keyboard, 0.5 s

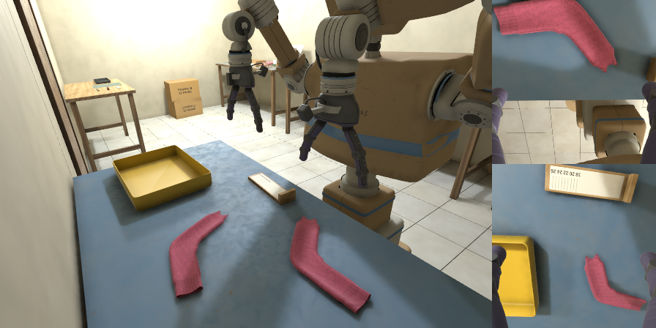R -18 218 731, 0 100 0, 56 0 -83, 126, tips 0 -74 146, 0 74 147. L 157 249 488, 0 100 0, -56 0 83, 126, tips 0 75 146, 0 -74 147. Base. Camera 450, -2 43 90, 100 5 0

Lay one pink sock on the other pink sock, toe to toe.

B 57 27 -1.5
